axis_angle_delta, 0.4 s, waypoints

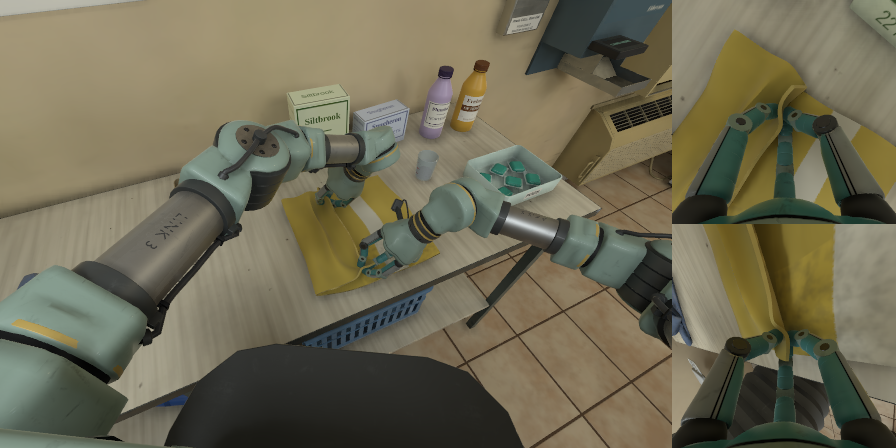R 459 -30 889, -6 59 -81, -38 -76 -53, 0, tips 0 -9 147, 6 5 147, -5 5 147. L 649 76 890, 23 45 -86, 97 0 26, 0, tips 0 5 147, 11 -6 149, -6 -2 147. Base. Head 5 50. Camera 104 5 1451, 64 6 -77, 9 -100 0

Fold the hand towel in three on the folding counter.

right position: 0.3 -0.7 0.5; rotation: -0.83 -0.56 0.00 2.1; gripper: 3.9; thumb: 0.0 -2.4 0.0; index: 2.3 1.2 0.0; middle: -2.4 1.1 0.0
left position: 0.4 -0.6 0.3; rotation: -0.81 -0.57 -0.16 3.7; gripper: 3.6; thumb: 0.0 2.7 0.1; index: 1.8 -1.0 -0.2; middle: -2.2 -1.4 0.1
base: 0.0 0.0 0.0
